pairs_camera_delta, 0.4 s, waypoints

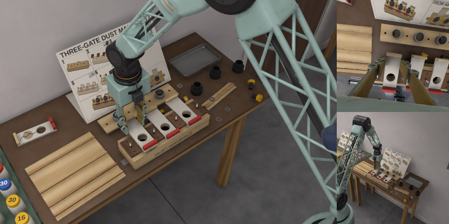R -129 41 1277, -1 64 77, 80 -45 39, 55. Camera 1117, 1 -64 -77

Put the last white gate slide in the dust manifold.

position x=+0 y=+1 z=+2 rotation rx=+0.3 ry=-0.1 rz=+0.1 grip=-9
